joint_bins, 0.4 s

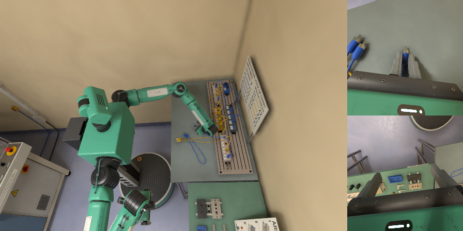R joints 97 91 -62 139 118 -112 54, 298 -387 372, 0 0 -100, 0 100 0, 110. L joints 82 18 -120 68 100 -106 6, 553 242 16, -55 54 -64, 70 72 0, 14. Torso joints 710. Base. Camera 527 -484 1298, -10 55 -83, 99 0 -12

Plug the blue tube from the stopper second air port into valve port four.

128 128 128 128 128 128 128 255 132 128 126 131 131 129 129 0 128 128 128 128
